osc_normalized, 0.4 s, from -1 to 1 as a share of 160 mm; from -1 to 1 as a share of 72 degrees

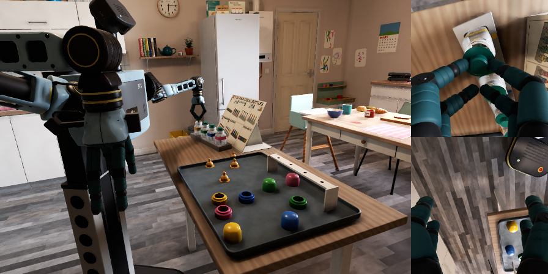R 291 -448 294, 0 0 -100, -34 94 0, 112, tips 19 -66 131, 19 66 131, -19 66 131, -19 -66 131. L 173 741 149, 2 -4 -100, 94 33 0, 24, tips 18 19 131, 19 -21 131, -19 -8 127, -19 8 127. Base. Camera 527 -804 492, -19 94 -29, 98 19 -5

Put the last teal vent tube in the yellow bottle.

[0.000, 0.000, 0.000, 0.000, 0.000, 0.000, -1.00, 0.000, 0.000, 0.000, 0.000, 0.000, 0.000, 0.000, 0.000, 0.000, 0.000, 0.000, 0.000, 0.000, -0.002, -0.066, 0.000, 0.000, 0.000, 0.84, 0.000, 0.000, 0.000, 0.000, 0.000, 0.000, 0.000, 0.000, 0.000, 0.000, 0.000, 0.000, 0.000, 0.000, 0.000]
